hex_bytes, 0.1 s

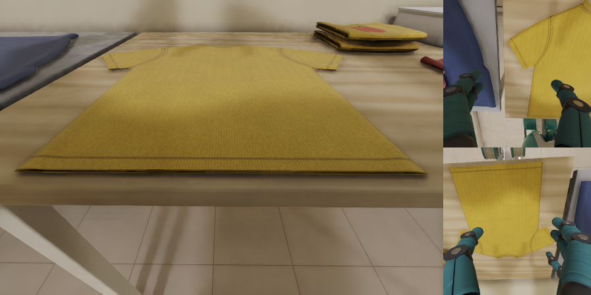R -70 -97 254, 0 100 0, -100 0 0, 116, tips 0 -67 146, 12 66 147, -12 66 147. L -228 -37 378, 1 100 0, 100 -1 -1, 117, tips 0 68 146, 12 -66 147, -12 -66 147. Base. Head 0 40. Camera 896, 0 64 76, 100 0 0

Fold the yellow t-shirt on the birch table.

82481881080080080032D80081D7F68007C77F68007C77F681080E81480080080033E8007D7802800845802800845802800800800800800
